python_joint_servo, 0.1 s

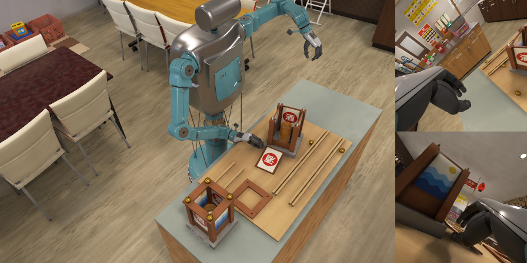R joints 18 33 -80 93 -83 -66 132, 417 -99 854, 78 27 -56, 60 -8 80, 23, tips 15 28 124, 21 66 125, 4 67 125. L joints 94 89 -74 131 75 -74 44, 400 361 1154, 0 0 -100, -100 0 0, 20, tips 15 -29 124, 21 -64 125, 4 -65 126. Torso joints 379. Base. Camera 971 -1005 2101, -52 45 -73, 73 68 -10
right.servo_j([0.323, 0.576, -1.394, 1.631, -1.446, -1.146, 2.299])
right.gripper.move(0.023)
right.move_thumb(0.015, 0.028, 0.124)
right.move_index(0.021, 0.066, 0.125)
right.move_middle(0.004, 0.067, 0.125)
left.servo_j([1.641, 1.560, -1.289, 2.293, 1.317, -1.297, 0.768])
left.gripper.move(0.020)
left.move_thumb(0.015, -0.029, 0.124)
left.move_index(0.021, -0.064, 0.125)
left.move_middle(0.004, -0.065, 0.126)
torso.move(0.379)
base.move(0.000, 0.000, 0.000)

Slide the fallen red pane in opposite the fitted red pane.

right.servo_j([0.326, 0.556, -1.396, 1.576, -1.459, -1.141, 2.334])
right.gripper.move(0.024)
right.move_thumb(0.015, 0.027, 0.124)
right.move_index(0.021, 0.067, 0.125)
right.move_middle(0.004, 0.067, 0.126)
